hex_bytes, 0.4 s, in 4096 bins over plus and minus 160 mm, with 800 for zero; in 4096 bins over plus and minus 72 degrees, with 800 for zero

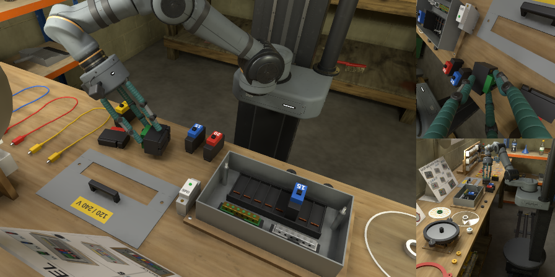R -146 491 584, 53 83 -17, -62 24 -75, 52. Camera 1401, 2 66 75, 100 -3 0

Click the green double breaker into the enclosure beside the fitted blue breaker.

88578D76571B7D067BAD0
